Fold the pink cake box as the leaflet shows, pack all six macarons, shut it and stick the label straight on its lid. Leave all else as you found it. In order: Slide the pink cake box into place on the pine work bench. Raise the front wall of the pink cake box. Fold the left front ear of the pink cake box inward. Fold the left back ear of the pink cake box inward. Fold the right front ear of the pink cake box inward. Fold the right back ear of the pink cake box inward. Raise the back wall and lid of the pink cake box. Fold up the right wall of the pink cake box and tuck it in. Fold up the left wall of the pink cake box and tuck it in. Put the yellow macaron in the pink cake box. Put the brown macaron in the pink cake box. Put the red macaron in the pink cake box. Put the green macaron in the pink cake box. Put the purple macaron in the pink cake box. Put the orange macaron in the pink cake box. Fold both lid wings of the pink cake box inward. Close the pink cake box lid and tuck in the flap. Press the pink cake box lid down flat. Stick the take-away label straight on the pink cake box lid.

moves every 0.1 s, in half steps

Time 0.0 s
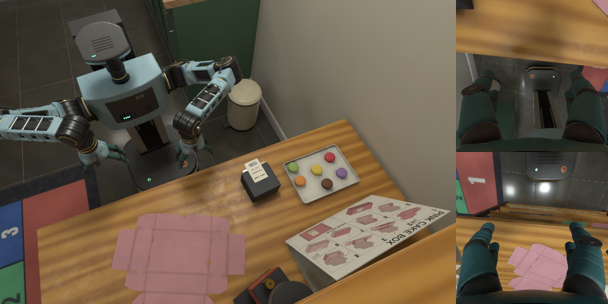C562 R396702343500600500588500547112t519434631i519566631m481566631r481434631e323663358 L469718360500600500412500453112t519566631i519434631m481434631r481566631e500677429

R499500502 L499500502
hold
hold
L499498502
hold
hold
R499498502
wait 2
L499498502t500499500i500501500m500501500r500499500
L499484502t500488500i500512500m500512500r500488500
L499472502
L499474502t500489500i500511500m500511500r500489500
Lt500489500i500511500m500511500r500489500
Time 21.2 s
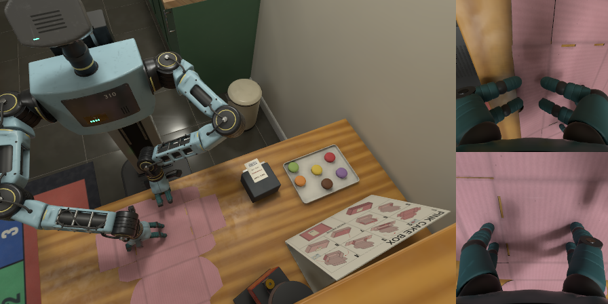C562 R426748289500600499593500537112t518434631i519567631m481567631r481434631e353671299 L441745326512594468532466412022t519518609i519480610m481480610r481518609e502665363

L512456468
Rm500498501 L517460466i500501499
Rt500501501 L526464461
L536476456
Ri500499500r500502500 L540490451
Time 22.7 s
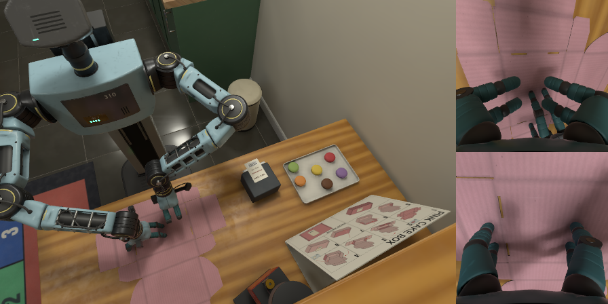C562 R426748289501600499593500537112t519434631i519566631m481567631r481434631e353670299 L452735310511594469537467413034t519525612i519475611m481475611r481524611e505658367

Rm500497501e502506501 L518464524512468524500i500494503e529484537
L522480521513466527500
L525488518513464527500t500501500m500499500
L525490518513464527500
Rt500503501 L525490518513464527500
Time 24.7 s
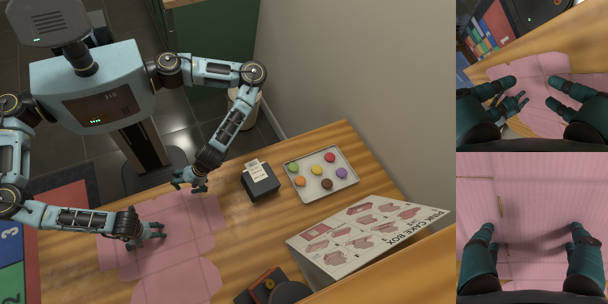C562 R426748289500600500593500537112t518434631i519566631m481566630r481434631e353670299 L461729333452587485588548497041t519529613i519472613m481471613r481528613e520662406

L489504539513464527500
Ri500498500 L487502538513464527500
Rt500503501 L487504538513464527500
Rm500497502 L489504534513466527500
L492502525508476518500
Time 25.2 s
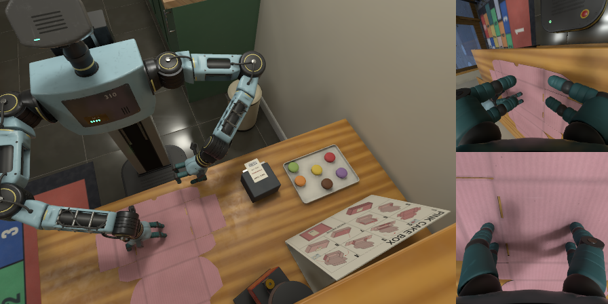C562 R426748289500600499593500537112t518434631i519566631m481566631r481434631e353670299 L459729341441578478574563524041t519529613i519472613m481471613r481528613e520663418

L495500513505488510500
hold
hold
Rt500504500i500498501
hold
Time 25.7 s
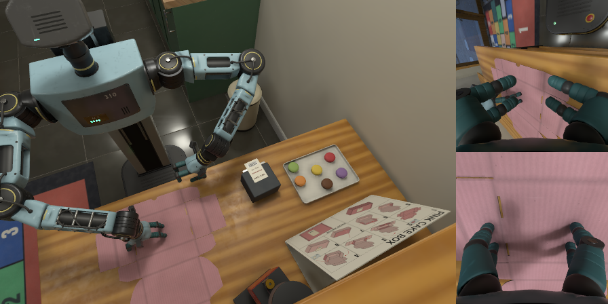C562 R426748289500600499593500537112t518434631i519566631m481566631r481434631e353670299 L458729342439576477571565527041t519529613i519472613m481471613r481528613e519663421

Rr500505502
hold
Rt500503502i500498502 L499500497
hold
hold
hold
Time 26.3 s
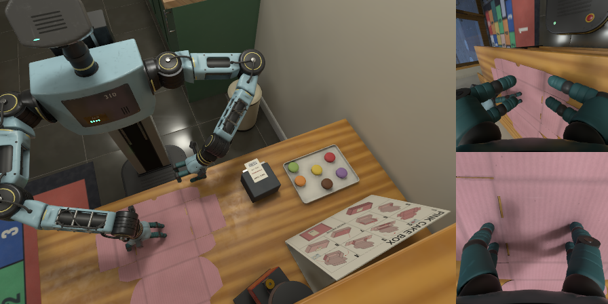C562 R426747289501600499593500537112t518434631i519566632m481566631r481434631e353670299 L458729342440576477572565527041t519529613i519472613m481471613r481528613e519663421

L494502493495512490500t500497497i500503497m500503497r500497497
L491504490492526482500t500492496i500509496m500509496r500492496
L489506485489534474500t500491497i500509497m500509497r500491497e505496448
L487506484487538472500t500500499i500501499m500501499r500499499
L487506484487538472500t500494496i500509495m500509495r500491495
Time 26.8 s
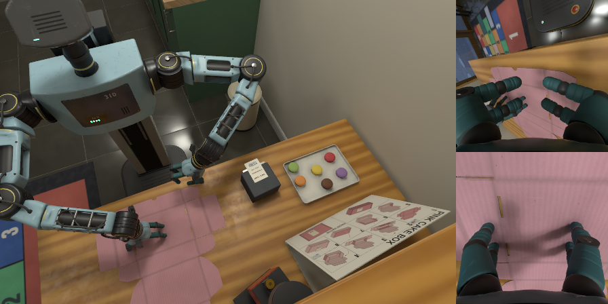C562 R426747289501600500593500537112t518434631i519566632m481566631r481434631e353670299 L457731339447583484584554507028t519522610i519478609m481478610r481522610e520663414

Ri500497500 L489506485487538472500t500497498i500504498m500504498r500496498
L489506485487536472500t500492497i500510495m500510495r500490495
L489506485487536473500t500501501i500499501m500499501r500501501
L487504484487538473500t500498500i500504499m500504499r500496499
L487504484487538472500t500502502i500496503m500497503r500503503
